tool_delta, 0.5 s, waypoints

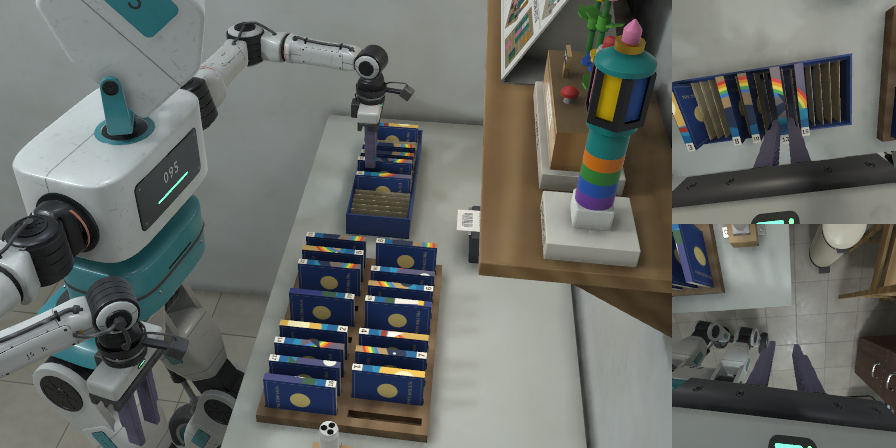R -310 1010 785, 0 100 0, -36 0 -93, 32. L 69 1078 1618, 1 100 0, -16 0 -99, 14. Base. Camera 1191, -1 62 79, 100 1 0

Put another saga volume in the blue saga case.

R500500500 L500500516500500500515
